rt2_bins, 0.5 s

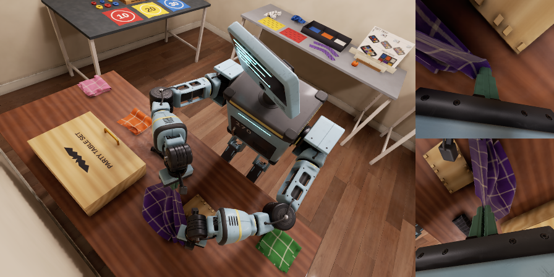R 554 -74 208, 0 0 -100, 95 -31 0, 2. L 612 95 14, 0 -1 -100, -44 90 -1, 0. Base. Camera 871 170 1005, -57 -29 -76, -63 75 19

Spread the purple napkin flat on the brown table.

0 129 132 136 128 128 128 245 128 128 128 128 128 128 255 128 128 128
